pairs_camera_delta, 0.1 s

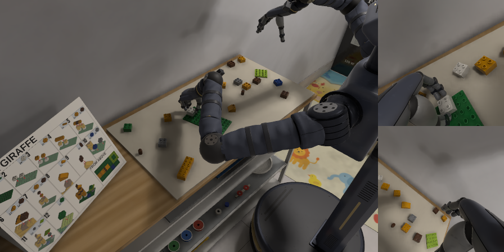R 343 -385 1246, 0 72 70, -71 -49 50, 96, tips 15 -12 123, 21 106 124, 4 106 125, -13 107 122, -28 104 102. L 10 -75 1293, 0 72 70, 85 36 -37, 32, tips 15 -23 124, 24 -70 125, 7 -70 125, -10 -43 56, -22 -42 51. Camera 889, 0 -72 -70

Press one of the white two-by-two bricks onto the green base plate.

R: position x=+0 y=+0 z=+0 | L: position x=-1 y=-24 z=-9 rotation rx=+0.0 ry=+5.0 rz=+4.9 grip=+12 thumb thumb_x=+0 thumb_y=+6 thumb_z=+0 index index_x=+0 index_y=-6 index_z=+0 middle middle_x=+0 middle_y=-6 middle_z=+0 ring ring_x=+0 ring_y=+4 ring_z=+4 little little_x=+1 little_y=+3 little_z=+3
